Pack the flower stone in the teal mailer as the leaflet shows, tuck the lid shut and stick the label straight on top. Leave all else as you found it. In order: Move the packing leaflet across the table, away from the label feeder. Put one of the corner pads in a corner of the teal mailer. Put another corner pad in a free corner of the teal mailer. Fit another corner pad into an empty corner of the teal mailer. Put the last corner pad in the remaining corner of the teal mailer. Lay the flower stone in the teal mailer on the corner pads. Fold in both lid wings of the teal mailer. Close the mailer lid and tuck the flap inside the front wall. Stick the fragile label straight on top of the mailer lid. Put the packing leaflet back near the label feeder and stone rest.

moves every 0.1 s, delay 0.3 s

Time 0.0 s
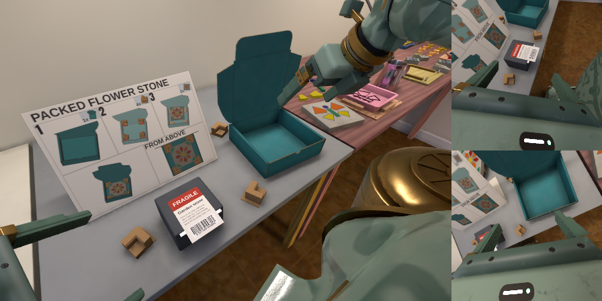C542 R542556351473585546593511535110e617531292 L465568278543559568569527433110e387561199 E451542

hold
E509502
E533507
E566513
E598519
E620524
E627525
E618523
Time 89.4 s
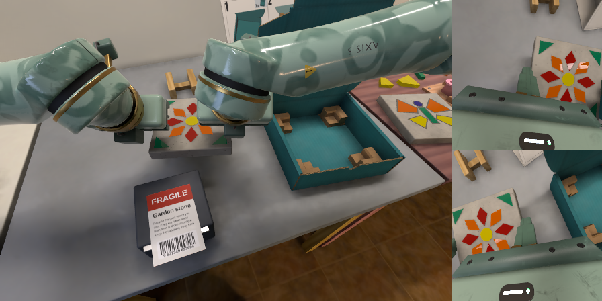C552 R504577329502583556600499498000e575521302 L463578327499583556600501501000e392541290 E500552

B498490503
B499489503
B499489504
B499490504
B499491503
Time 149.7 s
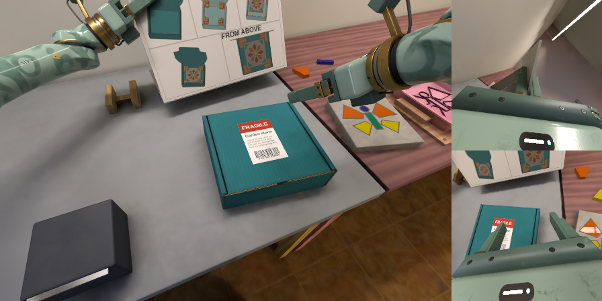C552 R542565338463570560585501552090e624517267 L459539391577468556536450421003e393546290 E500552

L463496475e476497474
L463496475e478499474
L463496475e480500475
L463496475502501497500e482500473
L463496476e485500476
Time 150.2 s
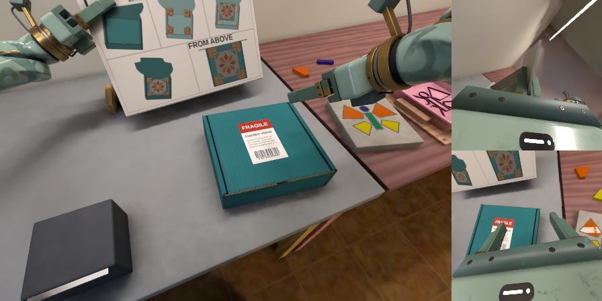C552 R542565338463570560585501552090e624517267 L440539379577468555535450421003e380543279 E500552

L463496476e486499475
L463496475e487499476
L463496475501500497500e488499474
L463496475
L465496472
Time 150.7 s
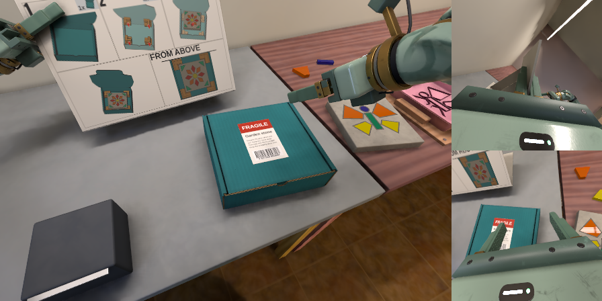C552 R542565338463570560585501552090e624517267 L418539365578468553534450420003e369541263 E500552

L468496469502500496500
L471497466502501496500
L474498464501501497500
L477499462501501497500
L479498459
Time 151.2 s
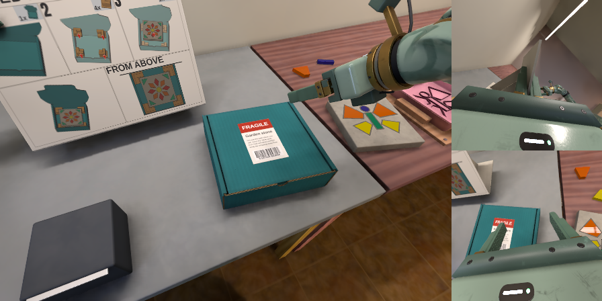C552 R542564338463570560585501552090e624517267 L399538350579467552532450420003e363540248 E500552

L482500460502501497500
L483503461501502497500
L486509469
L491517479
L496521488
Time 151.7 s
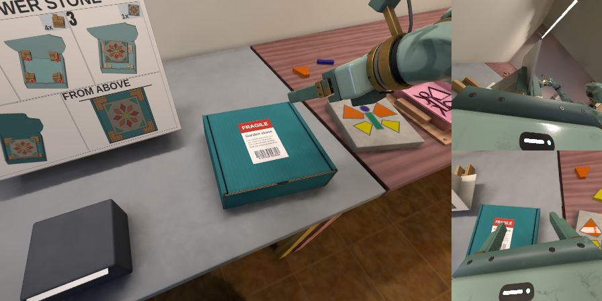C552 R542564338463570560585501552090e624517267 L387539329580468550530450419003e361538232 E500552

L498520494
L499516497500501498500
L500511498
L501506499500500498500
hold
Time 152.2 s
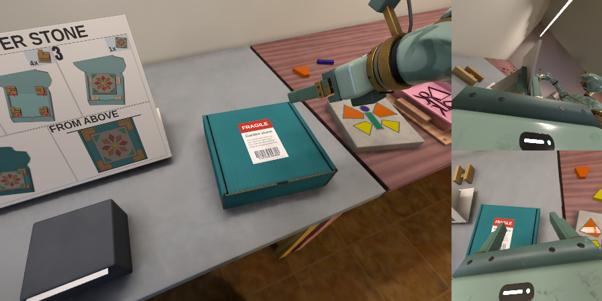C552 R542565338463570560585501552090e624517267 L383548321580467550530450419003e361538229 E500552

hold
L500499499
hold
hold
hold
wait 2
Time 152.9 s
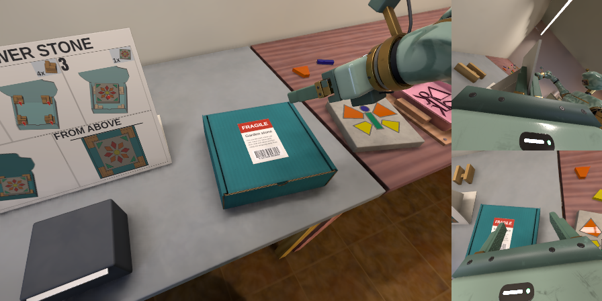C552 R542565338463570560585501552090e624517267 L383551321581468549530450419003e361539231 E500552

hold
hold
L500499499501500498533
L500499499500500500500
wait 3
L493501497
L481502492
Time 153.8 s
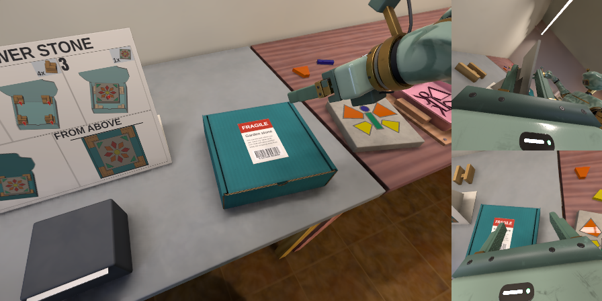C552 R542564338463570560585501552090e624517267 L383551321581468550530450419036e361539230 E500552

L472502488501500501500
L469500487
L469498488500500500500
L469498488500500500540
L472498484499500503540
